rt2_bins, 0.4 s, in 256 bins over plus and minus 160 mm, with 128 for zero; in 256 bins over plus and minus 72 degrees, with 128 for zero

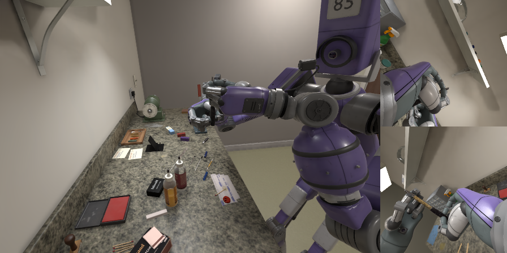R 545 -6 328, 0 100 -9, 100 0 -6, 1, tips 18 35 106, 19 55 108, 6 45 63, -10 43 56. L 548 -25 424, 26 -95 16, -97 -25 4, 0, tips 19 -36 106, 19 -53 108, 6 -45 62, -10 -43 55. Camera 746 354 503, -32 -85 -41, -93 37 -4

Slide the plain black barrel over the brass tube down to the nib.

0 129 128 128 129 128 128 255 128 128 128 128 129 128 128 128 128 128 128 128 128 128 128 128 128 128 255 128 125 126 129 130 126 128 128 128 128 128 128
